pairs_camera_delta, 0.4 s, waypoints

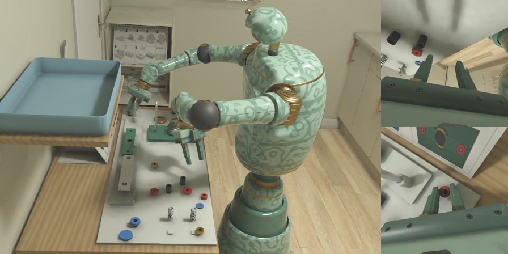R -285 -73 1968, -46 89 -2, -74 -37 56, 22. L 16 120 1553, 20 97 14, 79 -24 56, 48. Base. Camera 964, 7 -87 -50

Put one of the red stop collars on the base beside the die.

R: position x=+1 y=-4 z=-3 rotation rx=+0.1 ry=+0.0 rz=+0.1 grip=-9 | L: position x=+35 y=+73 z=-101 rotation rx=-9.4 ry=+6.8 rz=-4.1 | base forward=+0 left=+0 turn_left=+0.0
